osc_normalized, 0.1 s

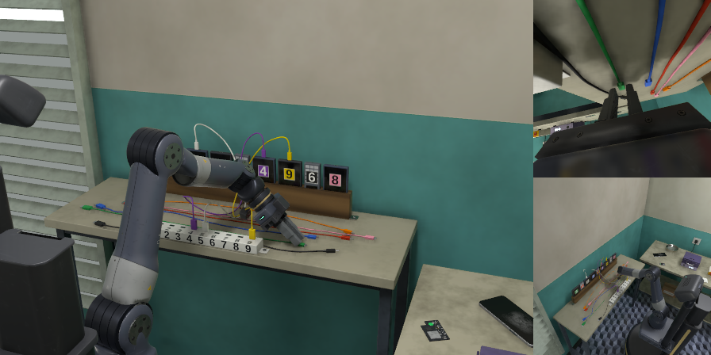R 507 -254 871, 1 -70 -71, 100 2 -1, 18. Base. Camera -868 -686 1639, 87 32 -38, 34 -94 -2

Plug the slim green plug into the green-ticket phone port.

[0.000, 0.000, 0.000, 0.000, 0.000, 0.000, 0.68, 0.000, 0.000, 0.000]
